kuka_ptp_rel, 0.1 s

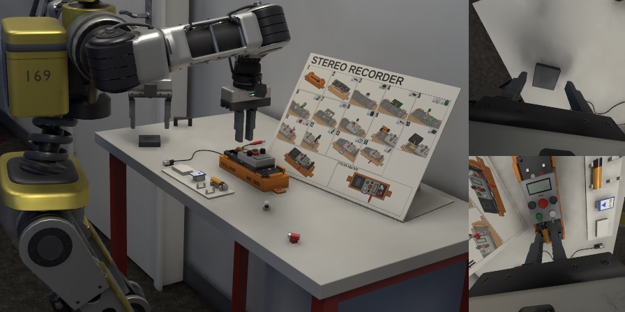R joints 100 -6 -112 77 -75 70 -25, 412 95 86, 0 1 -100, -97 -25 -1, 18. L joints 104 101 -124 137 -103 77 -64, 243 344 52, -2 -6 -100, 98 -21 0, 76. Torso joints 390. Base. Camera -181 -1461 615, 32 89 -33, 94 -33 4

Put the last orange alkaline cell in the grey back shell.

R: PTP_REL {A1 1.59, A2 3.35, A3 -0.18, A4 6.42, A5 -0.73, A6 -0.84, A7 2.77}
R: GRIP(23.8)
L: PTP_REL {A1 -0.01, A2 0.07, A3 0.00, A4 -0.03, A5 0.00, A6 -0.02, A7 -0.10}
